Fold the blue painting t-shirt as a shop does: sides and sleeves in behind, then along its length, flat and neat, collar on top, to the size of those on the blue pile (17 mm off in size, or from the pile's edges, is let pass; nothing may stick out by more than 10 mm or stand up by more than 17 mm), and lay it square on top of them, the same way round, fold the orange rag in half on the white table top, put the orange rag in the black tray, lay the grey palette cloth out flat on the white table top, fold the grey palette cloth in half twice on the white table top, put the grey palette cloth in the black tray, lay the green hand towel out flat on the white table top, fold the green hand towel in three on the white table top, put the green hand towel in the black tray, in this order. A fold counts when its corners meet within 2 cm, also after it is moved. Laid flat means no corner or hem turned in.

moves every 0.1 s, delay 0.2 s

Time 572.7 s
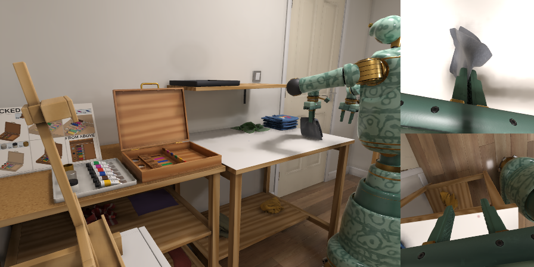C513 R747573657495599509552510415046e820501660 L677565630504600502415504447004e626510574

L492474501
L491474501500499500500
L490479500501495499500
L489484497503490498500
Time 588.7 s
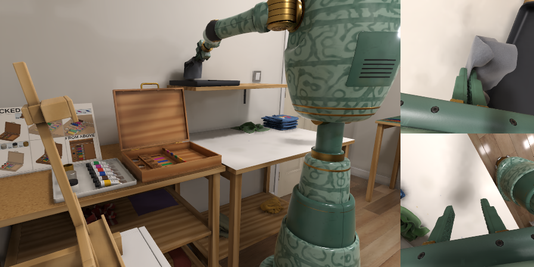C513 R675523597498599510520510403046e744456568 L493468656452544576523590463004e519446541

hold
hold
hold
hold
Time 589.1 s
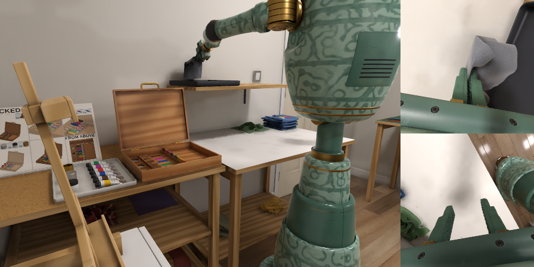C513 R675523597498599510520510403046e744456568 L493468656452544576523590463004e519446541

hold
hold
hold
hold
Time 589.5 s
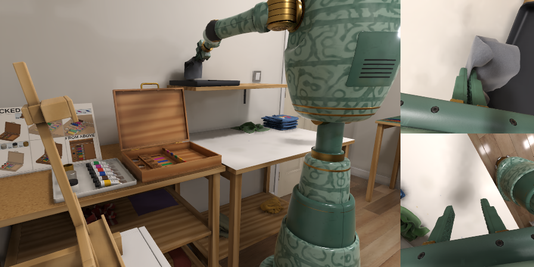C513 R675523597498599510520510403046e744456568 L493468656452544576523590463004e519446541

hold
hold
hold
hold
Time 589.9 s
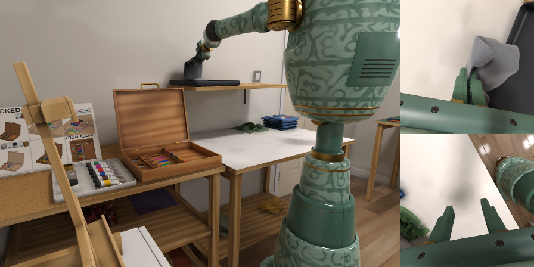C513 R675523597498599510520510403046e744456568 L493468656452544576523590463004e519446541

hold
hold
hold
hold
